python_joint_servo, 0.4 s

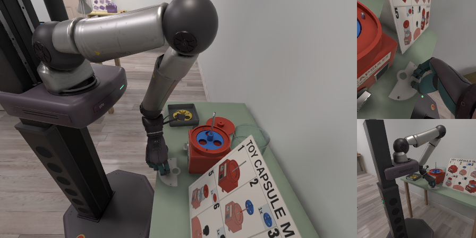R joints 7 77 24 129 59 -71 24, 334 -5 742, 13 4 -99, 31 -95 0, 6, tips 16 35 124, 23 57 125, 7 56 125, -10 40 59, -21 40 54. Torso joints 744. Base. Camera 454 -388 1293, -15 77 -61, 98 22 3
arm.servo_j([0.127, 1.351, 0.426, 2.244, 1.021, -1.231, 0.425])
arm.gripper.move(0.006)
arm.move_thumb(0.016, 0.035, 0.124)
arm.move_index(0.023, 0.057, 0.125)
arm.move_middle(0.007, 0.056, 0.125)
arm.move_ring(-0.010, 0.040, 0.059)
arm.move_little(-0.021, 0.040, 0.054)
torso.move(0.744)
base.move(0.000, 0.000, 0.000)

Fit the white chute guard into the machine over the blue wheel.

arm.servo_j([0.129, 1.336, 0.432, 2.252, 1.030, -1.228, 0.418])
arm.gripper.move(0.000)
arm.move_thumb(0.017, 0.056, 0.116)
arm.move_index(0.022, 0.048, 0.122)
arm.move_middle(0.005, 0.047, 0.121)
arm.move_ring(-0.011, 0.042, 0.056)
arm.move_little(-0.021, 0.041, 0.051)
